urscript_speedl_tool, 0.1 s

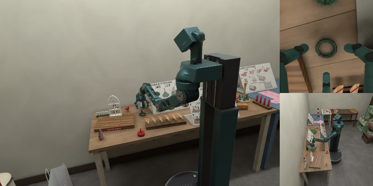R -50 716 1433, 0 100 0, 84 0 -54, 87, tips 0 -52 152, 45 26 152, -45 26 152. Base. Camera 783, -4 36 93, 100 10 0

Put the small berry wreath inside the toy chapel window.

speedl(in_tool([0.003, 0.000, 0.025, 0.00, 0.00, 0.00]), a=5)
rq_move(103)
set_thumb([0.000, 0.000, 0.000])
set_index([0.000, 0.000, 0.000])
set_middle([0.000, 0.000, 0.000])
set_base([0.000, 0.000, 0.00])
